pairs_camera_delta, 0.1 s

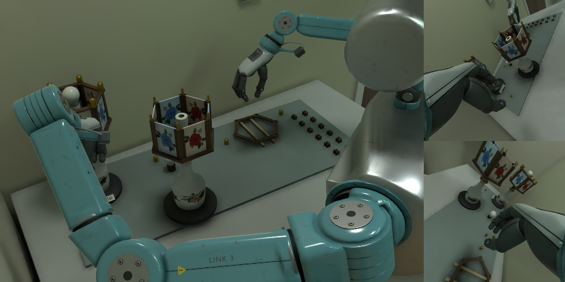R 113 -134 1335, 2 81 59, -93 23 -30, 24, tips 15 28 124, 24 66 125, 6 66 125. L -231 47 905, 4 79 61, -2 61 -79, 34, tips 15 -22 124, 24 -71 125, 7 -71 125. Base. Camera 927, -5 -80 -60

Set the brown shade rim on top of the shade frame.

R: position x=+30 y=+6 z=+47 rotation rx=+0.9 ry=+6.8 rz=+4.4 grip=+1 thumb thumb_x=+0 thumb_y=+0 thumb_z=+0 index index_x=+0 index_y=+0 index_z=+0 middle middle_x=+0 middle_y=+0 middle_z=+0 | L: position x=+0 y=+0 z=+0 rotation rx=+0.0 ry=+0.0 rz=+0.1 grip=-1 thumb thumb_x=+0 thumb_y=+0 thumb_z=+0 index index_x=+0 index_y=+1 index_z=+0 middle middle_x=+0 middle_y=+0 middle_z=+0 | base forward=+0 left=+0 turn_left=+0.0
